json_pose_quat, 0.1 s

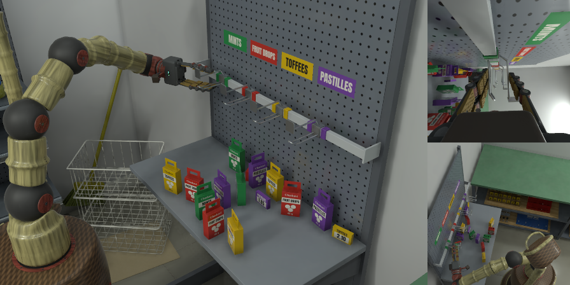R 520 443 330, 84 -54 0, 0 0 100, 47. Base. Camera 604 -994 924, -4 86 -51, 100 3 -4
{"arm": {"position": [0.520, 0.443, 0.330], "rotation": [0.621, 0.619, 0.339, 0.341], "gripper": 0.047}, "base": [0.000, 0.000, 0.000]}

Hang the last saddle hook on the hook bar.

{"arm": {"position": [0.520, 0.444, 0.329], "rotation": [0.621, 0.619, 0.339, 0.340], "gripper": 0.060}}
